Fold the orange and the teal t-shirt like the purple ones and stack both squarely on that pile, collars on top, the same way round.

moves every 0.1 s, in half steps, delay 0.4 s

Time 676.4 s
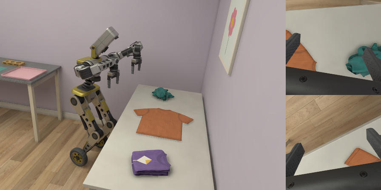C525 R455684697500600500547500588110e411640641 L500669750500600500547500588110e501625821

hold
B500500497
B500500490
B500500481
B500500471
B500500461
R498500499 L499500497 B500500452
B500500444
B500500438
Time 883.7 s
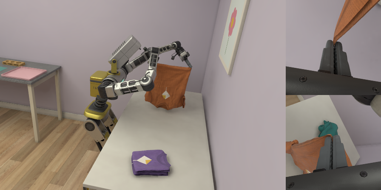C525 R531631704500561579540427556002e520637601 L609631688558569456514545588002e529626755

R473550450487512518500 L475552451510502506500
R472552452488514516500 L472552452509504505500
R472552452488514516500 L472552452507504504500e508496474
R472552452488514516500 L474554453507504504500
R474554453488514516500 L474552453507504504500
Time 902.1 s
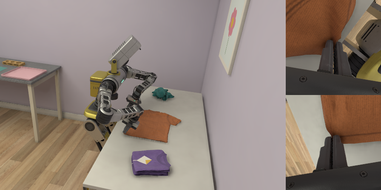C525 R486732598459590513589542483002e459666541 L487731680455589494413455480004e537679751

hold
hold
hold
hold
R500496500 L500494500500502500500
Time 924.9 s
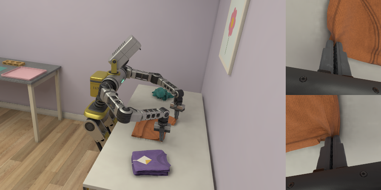C525 R553733584505600499598495480002e488669551 L588728657505600497419505558003e545668717

R485486503500500493500 L457468510497480494500
R484488504499500495500 L455472511497480494500
R484488504499500495500 L453476510496480495500
R482490503498500492500 L450482510496480495500
R482494503498500492500 L449488512497480494500
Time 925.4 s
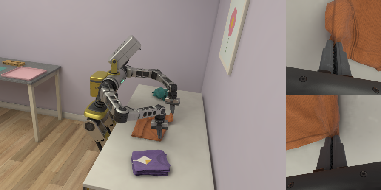C525 R549729585512599498597487480002e483667548 L578718659512599495410513541003e545664728

R482498503500500493500 L449496512497480494500
R482502503500500493500 L450502510496480495500
R482502503500500493500 L450508510495480493500
R482502503498500492500 L450512510497480494500
R485502503497500494500 L452514511496480495500
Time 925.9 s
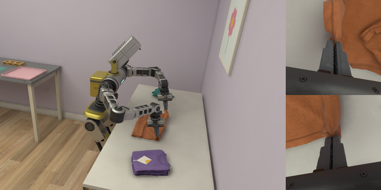C525 R545726586519598496596480480002e477666545 L565713662519598495405520523003e544661736

R485504503499500495500 L456516509496478495500
R486508504500500493500 L460522509497478494500
R486510504498500492500 L461528508497480494500
R487512502498502492500 L465534508497480494500
R490512501500502493500 L471534506497480494500
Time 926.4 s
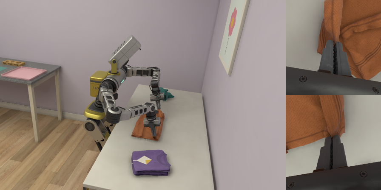C525 R540727587526596495595474481002e472666543 L552715666526596495404526504003e543662740

R492512502500500493500 L476534505497482494500
R493512500499498495500 L482532503496484495500
R496510500499500495500 L486528504496486495500
R497508501 L492524502498488496500
R497508501499500497500 L495518501499492497500
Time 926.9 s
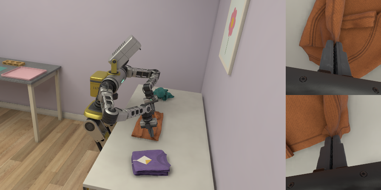C525 R537729587533594493592467480002e467667542 L542723668533594497407532485003e543667739

L497512501499494497500
R500502500 L497508501
hold
hold
hold
